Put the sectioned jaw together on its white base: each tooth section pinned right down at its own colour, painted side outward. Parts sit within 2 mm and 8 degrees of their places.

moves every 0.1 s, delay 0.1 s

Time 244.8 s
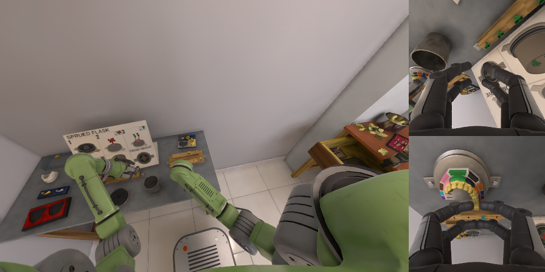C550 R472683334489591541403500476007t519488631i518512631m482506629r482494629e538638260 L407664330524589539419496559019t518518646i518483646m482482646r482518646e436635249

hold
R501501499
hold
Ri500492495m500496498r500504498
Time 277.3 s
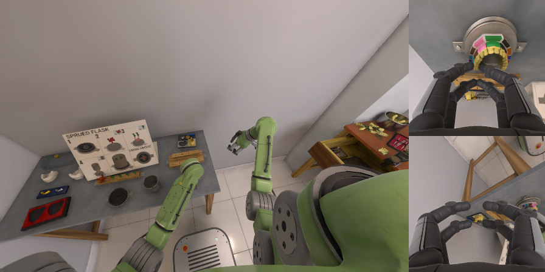C550 R540657362461589524455504411019t519483630i518517631m482517631r482483631e551630278 L483680336491590543402500480004t518508646i518488646m482495645r482506645e455636241

L499505498t500493498i500510497m500507497r500493497
L499501498t500498499i500503499m500502499r500498499
L499499499t500501500i500499500m500499500r500501500
L499496499t500501500m500499500r500501500
L499493498t500502500i500499500m500498500r500502500
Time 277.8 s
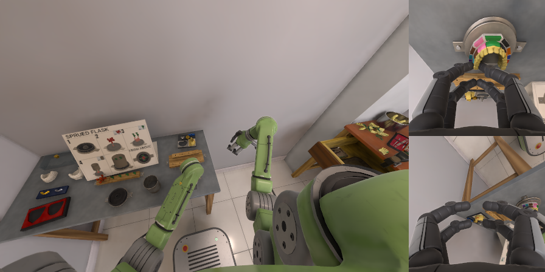C550 R540657362461589524455504411019t519483630i518517631m482517631r482483631e551630277 L483679335491590542402500480006t518509646i518487646m482493646r482507646e455636240

L500489498t500502500i500498500m500498500r500502500
L500485498t500506500i500495500m500493500r500507500
L500481497t500511500i500489500m500487501r500513501
L500479495t500515500i500485500m500482501r500518501
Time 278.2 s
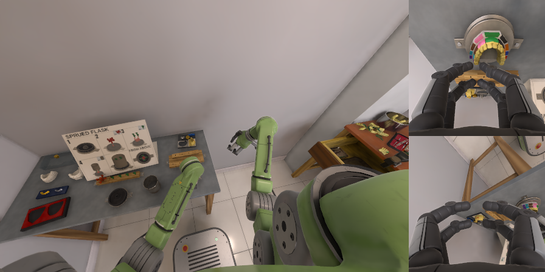C550 R540657362461589524455504411019t519483630i518517631m482517631r482483631e551630277 L483675335491590543402500480015t518514647i518483647m482489646r482512646e456634240

L501478494t500513500m500485501r500515501
L501479494i500494500m500490500
L500483495
L500490497
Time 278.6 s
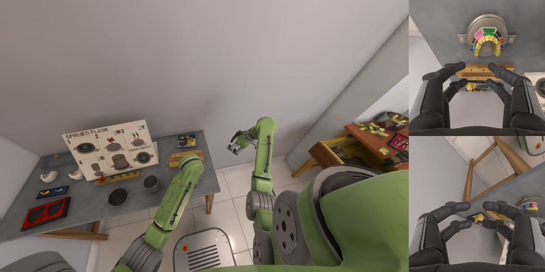C550 R540657362461589524455504411019t519483630i518517631m482517631r482483631e551630277 L483667333491590543402500480041t518528647i518471647m482473647r482527647e456633240

L500496499
hold
hold
hold
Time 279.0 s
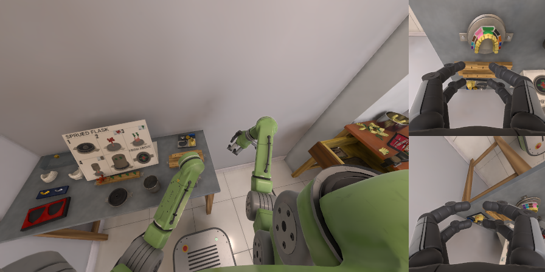C550 R540657362461589524455504411019t519483630i518517631m482517631r482483631e551630277 L484664333491590543402500480042t518529647i518471647m482471646r482529647e456632241

hold
hold
hold
hold
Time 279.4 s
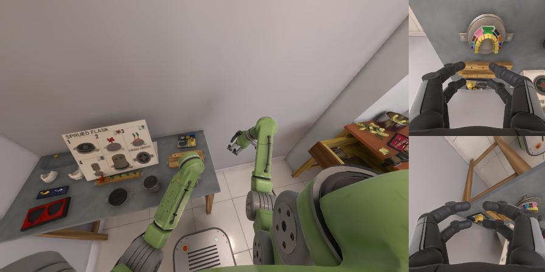C550 R540657362461589524455504411019t519483630i518517631m482517631r482483631e551630277 L484665333491590543402500480042t518529647i518471647m482471646r482529647e456632241

L499499499
hold
hold
hold
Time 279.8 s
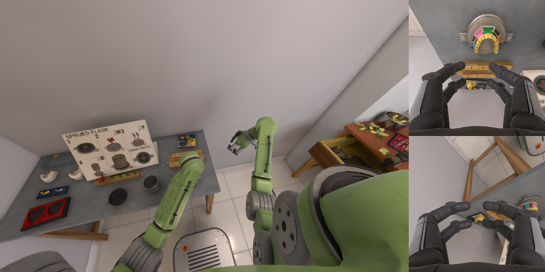C550 R540657362461589524455504411019t519483630i518517631m482517631r482483631e551630277 L484665333491590543402500480042t518529647i518471647m482471646r482529647e456632241

done
